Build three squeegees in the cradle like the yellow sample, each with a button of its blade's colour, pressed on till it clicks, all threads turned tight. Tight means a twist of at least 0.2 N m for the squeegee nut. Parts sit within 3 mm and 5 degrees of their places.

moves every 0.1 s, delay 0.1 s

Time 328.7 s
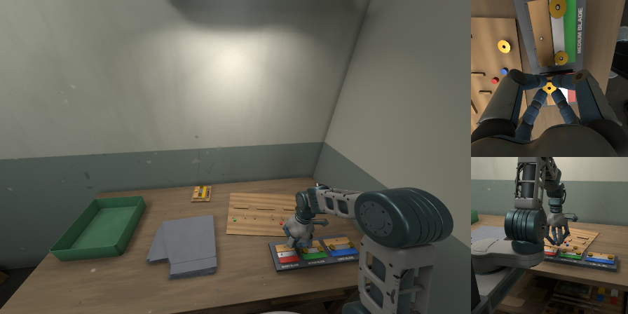C532 R566673350500600500433500426018t500481656i518500656m500518656r481500656e573559296

R488503482499487500500
R493502490500495500500
R497500496
R500500499
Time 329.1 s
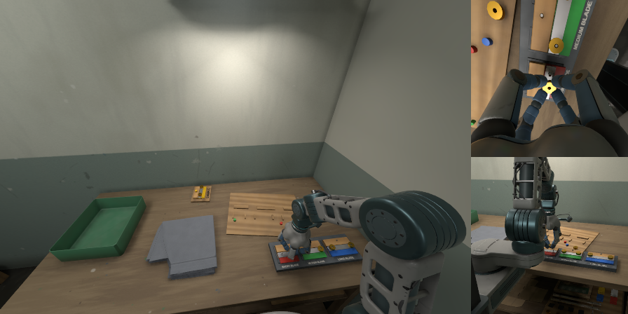C532 R561674342500600500454500411018t500481656i518500656m500518656r481500656e572558292

hold
hold
R506501502
R511503504
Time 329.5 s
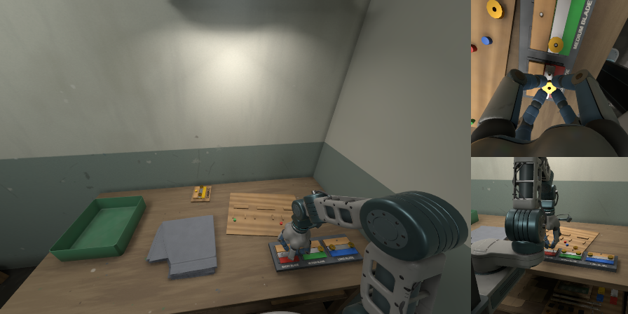C532 R561674342500600500454500411018t500481656i518500656m500518656r481500656e572558292

R510503503
R506503502
R503503501
R501503501
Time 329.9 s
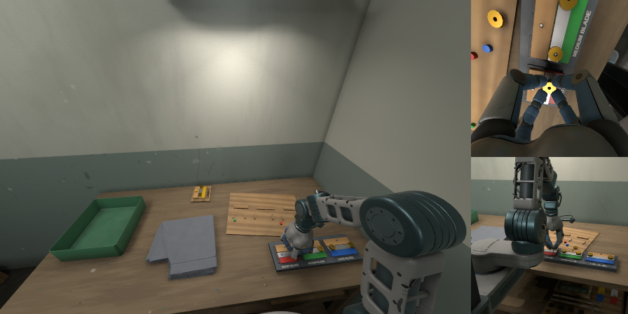C532 R565675343500600500454500411018t500481656i518500656m500518656r481500656e573559293

R500504500
R500504500
R500505500
R500504500
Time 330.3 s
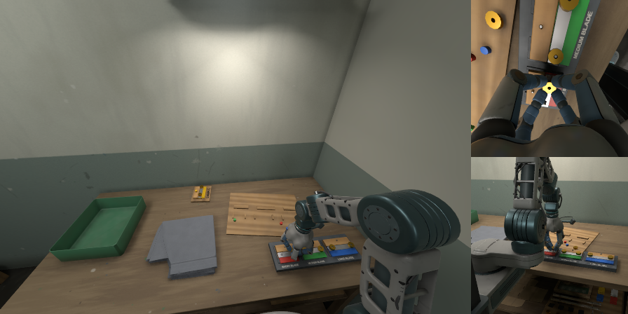C532 R565677343500600500454500411018t500481656i518500656m500518656r481500656e573559295

hold
hold
hold
R500500500500505500500t500514493i478500488m500477487r523500487
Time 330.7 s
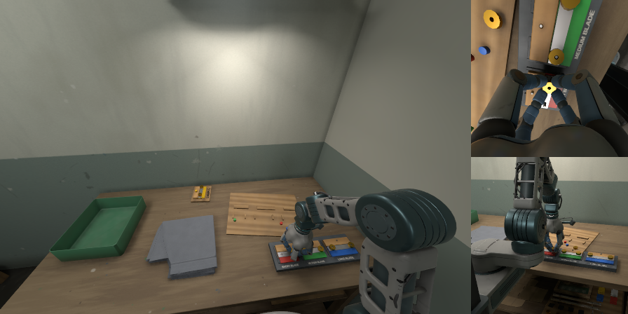C532 R565678343500600500454500411018t500481656i518500656m500518656r481500656e573559295

R500500500500512500500t500517491i474500484m500473483r527500484e501502499
R500500500500522500500r527500483
R500500500500531500500i474500484m500473483
R500500500500543500500
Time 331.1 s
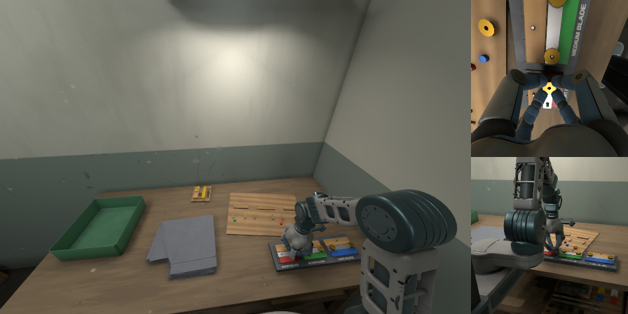C532 R565678343500600500434500425017t500482656i518500656m500518656r482500656e573560295

R500500500500552500500
R500500500500557500500e501501499
R500500500500558500500
R500500500500558500500
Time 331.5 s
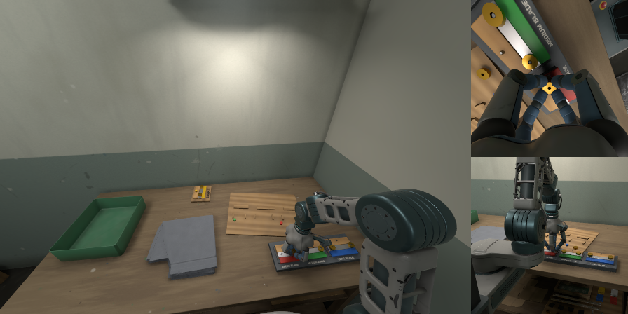C532 R565678343500600500402500480017t500482656i518500656m500518656r482500656e573559295

R500500500500558500500
R500500501500558500500e501501499
R500500501500558500500
R500500500500557500500
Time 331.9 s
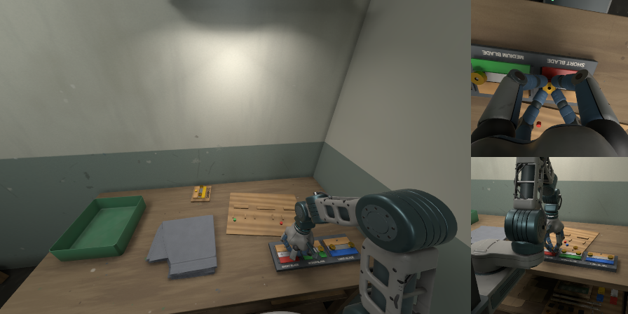C532 R564677343500600500427500569017t500482656i518500656m500518656r482500656e573560295

R500500500500557500500
R500500500500558501500
R500500500500558501500
R500500501500558500500
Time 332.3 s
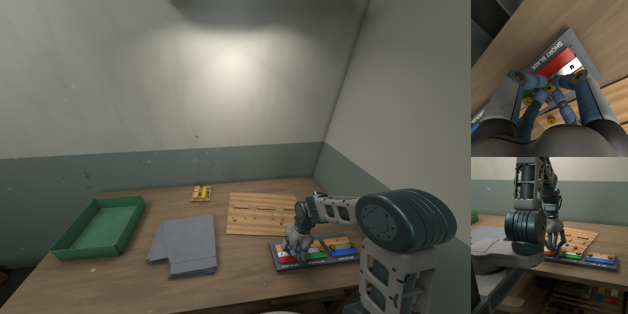C532 R565677343500600500503500600017t500482656i518500656m500518656r482500656e573559295

R500500501500558500500
R500500501500558500500
R500500500500558500500
R500500500500558500500
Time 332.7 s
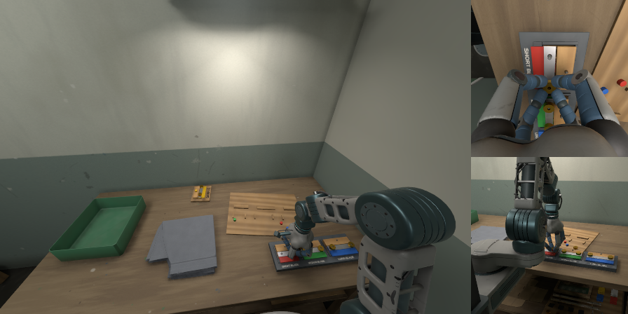C532 R564677344500600500577500563017t500482656i518500656m500518656r482500656e573559296

R500500500500557500500
R500500500500557500500
R500500500500558500500
R500500500500558500500
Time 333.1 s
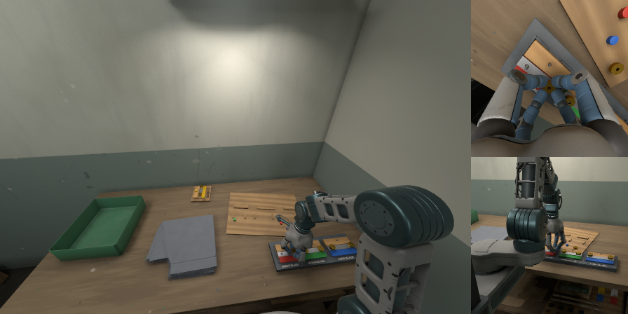C532 R565678344500600500600500495017t500482656i518500656m500518656r482500656e572558296

R500500500500558500500
R500500500500558500500
R500500499500554500500
R500500499500534500500
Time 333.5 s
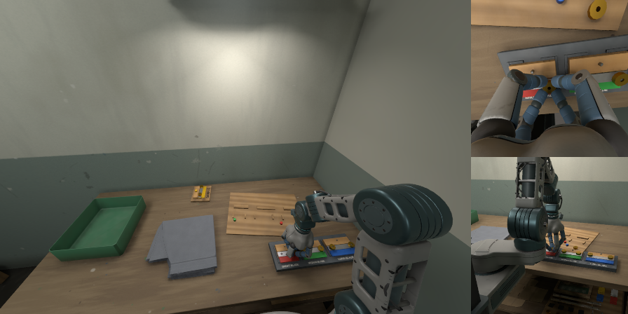C532 R565678344500600500553500415017t500482656i518500656m500518656r482500656e572557297

R500500500500513499500e504507493
hold
hold
hold
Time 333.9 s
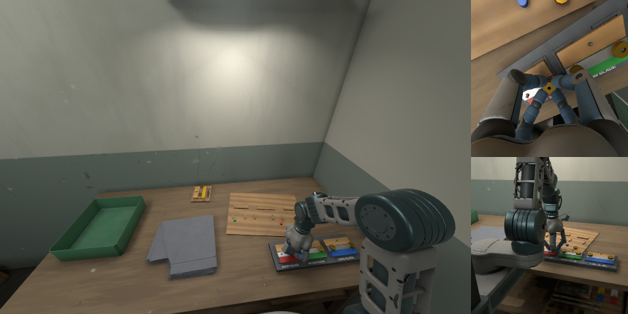C531 R564678344501600500535500406017t500482656i518500656m500518656r482500656e572560296

hold
hold
R500500500500499500500t500509496i486500493m500486493r514500493
R500500500500496500500t500499500i499500500m500500501r499500500
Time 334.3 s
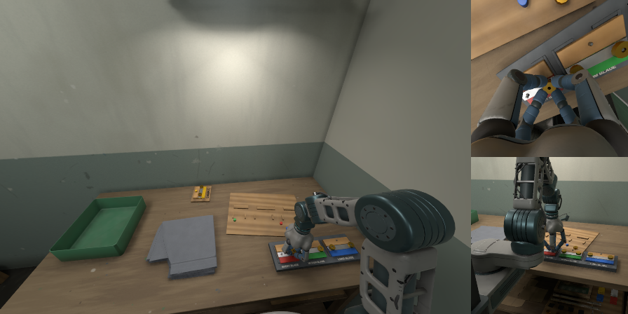C532 R565678343501600500535500406017t500482656i518500656m500518656r482500656e573560295

R500499500500488500500t500498500i502500500m500502500r498500500
R500499500500478500500t500496500i504500500m500504500r496500500
R500499500500463500500
R500499500500449500500
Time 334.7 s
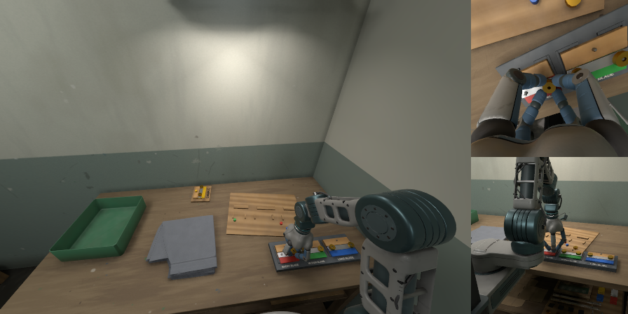C532 R565678343501600500557500418024t500478656i521500656m500521657r478500656e573559295

R500500500500443500500t500498500i503500500m500503500r498500500
R499500500499441500500t500498501i503500501m500503501r498500501
R499500500499441500500t500497501i503500501m500503501r497500501
R500500500500441500500i503500501
